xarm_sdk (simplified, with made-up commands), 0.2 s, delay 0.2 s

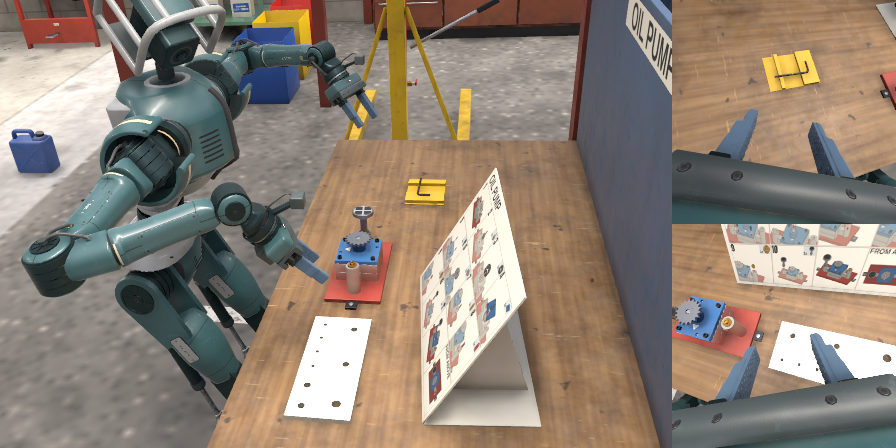R 410 -349 1031, 58 27 -77, 43 -90 1, 61. L 410 349 1034, 58 -27 -77, -43 -90 0, 61. Base. Camera 679 -1374 1743, -18 84 -51, 98 17 -8
right.set_servo_cartesian([410.1, -349.1, 1030.7, 179.4, -39.7, 25.9])
right.set_gripper_position(471)
left.set_servo_cartesian([410.4, 349.1, 1034.3, -179.9, -39.8, -25.5])
left.set_gripper_position(470)
base.move(0.0, 0.0, 0.0)

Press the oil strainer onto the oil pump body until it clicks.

finish()
